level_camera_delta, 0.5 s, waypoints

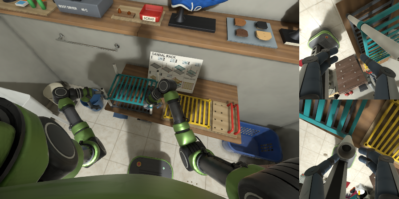R 22 765 375, -2 100 6, 95 0 31, 45, tips 0 -32 145, 12 31 147, -12 31 146. L -322 758 406, 47 88 2, 60 -34 72, 54, tips 0 36 146, 12 -35 147, -12 -35 147. Base. Camera 984, 0 87 49, 100 0 0

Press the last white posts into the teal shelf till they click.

R487511539497500499478t500509498i500492499m500492499 L516500515508528535501t500500500i500500500m500500500 B500500500
